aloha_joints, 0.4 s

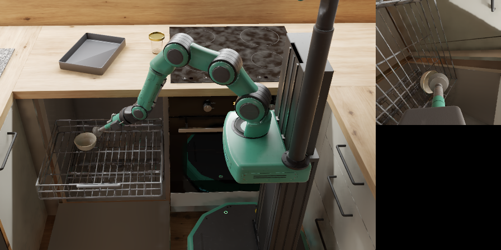R joints 22 42 24 92 0 -29 -90, 644 -230 181, 72 -29 -63, 58 -23 78, 40. Torso joints 601. Camera 341 1232 1373, -4 -78 -62, -100 4 1
[0.376, 0.731, 0.420, 1.606, 0.001, -0.510, -1.566, 1.00, 0.601]

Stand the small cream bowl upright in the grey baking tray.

[0.376, 0.725, 0.419, 1.607, -0.001, -0.503, -1.565, 1.00, 0.585]
